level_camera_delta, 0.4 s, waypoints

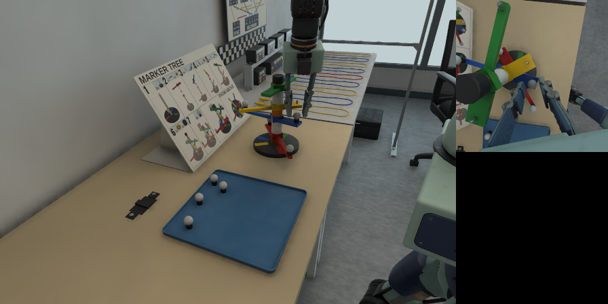R 177 347 799, 1 99 17, 100 0 -9, 31. Base. Camera 491, -3 51 86, 100 5 0

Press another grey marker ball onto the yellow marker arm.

R484466477498495500500 B500500500
